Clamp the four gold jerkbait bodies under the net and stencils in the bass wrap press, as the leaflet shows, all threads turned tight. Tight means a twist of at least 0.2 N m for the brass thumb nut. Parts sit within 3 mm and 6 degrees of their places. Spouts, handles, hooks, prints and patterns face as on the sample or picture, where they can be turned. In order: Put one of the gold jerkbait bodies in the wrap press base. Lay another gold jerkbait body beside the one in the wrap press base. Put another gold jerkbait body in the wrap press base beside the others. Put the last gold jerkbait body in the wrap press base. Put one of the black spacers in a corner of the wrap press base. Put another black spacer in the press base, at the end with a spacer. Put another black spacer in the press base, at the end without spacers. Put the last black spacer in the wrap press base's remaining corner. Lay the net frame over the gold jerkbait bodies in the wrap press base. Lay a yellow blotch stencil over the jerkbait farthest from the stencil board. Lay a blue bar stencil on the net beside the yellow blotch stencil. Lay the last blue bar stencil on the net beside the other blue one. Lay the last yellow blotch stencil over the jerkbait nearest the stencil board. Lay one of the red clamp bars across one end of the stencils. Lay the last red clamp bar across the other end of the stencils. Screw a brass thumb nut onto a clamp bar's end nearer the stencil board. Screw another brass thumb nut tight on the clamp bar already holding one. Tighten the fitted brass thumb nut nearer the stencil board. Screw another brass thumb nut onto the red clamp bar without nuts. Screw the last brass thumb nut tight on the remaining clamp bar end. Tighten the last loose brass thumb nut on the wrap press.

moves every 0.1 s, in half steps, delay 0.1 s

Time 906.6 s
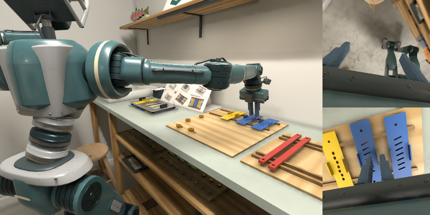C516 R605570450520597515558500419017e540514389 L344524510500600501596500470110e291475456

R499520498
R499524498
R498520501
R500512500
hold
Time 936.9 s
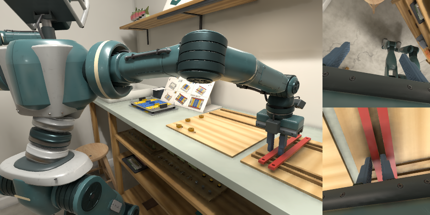C516 R586576375510599508558501418020e517500335 L344524510500600501596500470110e291475456

hold
hold
hold
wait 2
R500484500
R499464503500498500500
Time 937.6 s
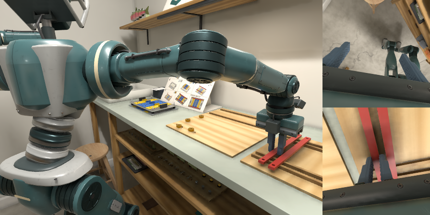C516 R586576375510599508558501418015e517500335 L344524510500600501596500470110e291475456

R490442519500486500500e492494493
R477432542499472498500e492494493
R463448575499468498500
R449472600500470500500
R444490615501470502500
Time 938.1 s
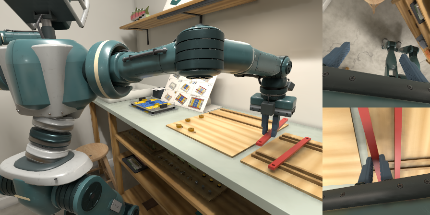C516 R581562383510599509570500429015e515498334 L344524510500600501596500470110e291475456

R442496615501470502500e529508528
R440500616500470500500e536516537
R440500616502470499500
R440500616503470501500
R441500614501470502500
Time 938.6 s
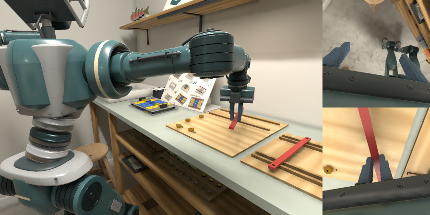C516 R566561414507599511587500451015e524500343 L344524510500600501596500471110e291475456

R441500614500470500500
R440500616502470499500
R439500615502470499500
R441500614501470502500
R441498614500470500500
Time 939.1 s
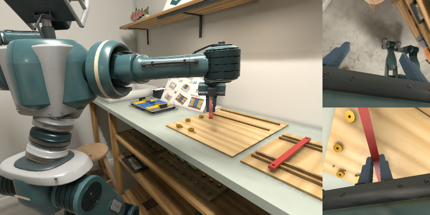C516 R549561445503599513597500477015e535505363 L344524510500600501596500470110e291475456

R442498615500470500500
R442500615502470499500e513524613
R441500614503470501500
R441498614502470499500
R439500615500470500500
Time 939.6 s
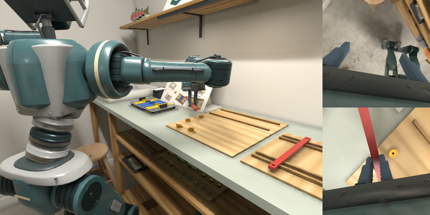C516 R534561475499599513600500505015e540513393 L344524510500600501596500470110e291475456

R439500615500470500500
R441500614503468501500
R441498614503470501500
R441500614502470499500
R441500614502472499500
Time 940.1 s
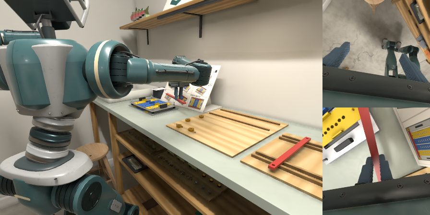C516 R518561506495599512594501533015e532516425 L344524510500600501596500470110e291475456

R443502608502476499500
R452508592502476499500
R464516572503478501500
R481520544503482501500
R494518519502488499500
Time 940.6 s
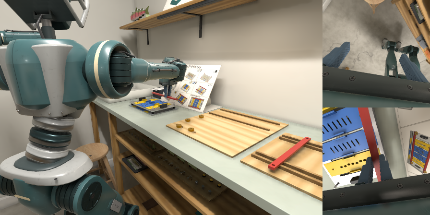C516 R503563532492599510584501554015e512515450 L344524510500600501596500470110e291475456

R500512504
hold
hold
hold
R502502499501500502500
R500506500
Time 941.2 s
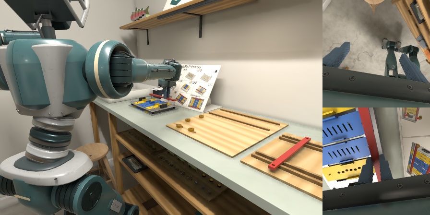C516 R502566534492599511581500558015e509515453 L344524510500600501596500470110e291475456

R500508500
R500510500
R500512500
R500512500
R500510500
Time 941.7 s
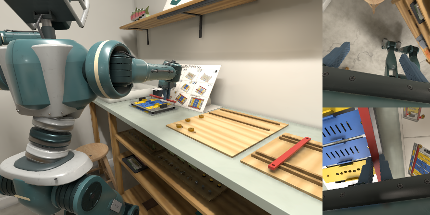C516 R503568534491599511581501558015e509516453 L344524510500600501596500470110e291475456

R500510500
R500510500
R500510500
R500510500
R500510500
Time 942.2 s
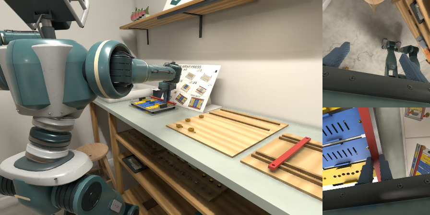C516 R503571534491599511581501558015e508518453 L344524510500600501596500470110e291475456

R500508500
hold
hold
R500502500500500500510
R500502500500500500509
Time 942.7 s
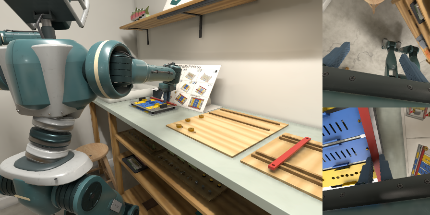C516 R503573534491599511581501558015e508518453 L344524510500600501596500470110e291475456

hold
hold
R500490500
R500476500
R507460487498508501500
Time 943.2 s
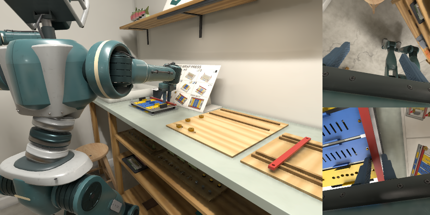C516 R503571534491599511581501559024e508518453 L344524510500600501596500470110e291475456

R521448464496520502500
R540454435496526502504
R554474411496526502500
R563492398496526502500
R565498392495526503500
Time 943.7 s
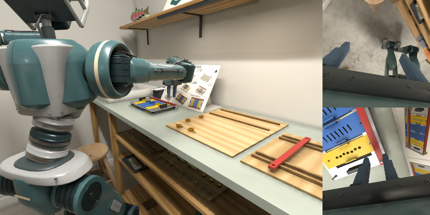C516 R512562519493599510591503542028e521515441 L344524510500600501596500470110e291475456

R565500392495528503500
R565502392495528503500
R566500391496528500500
R566500391496528500500
R565500392496528500500
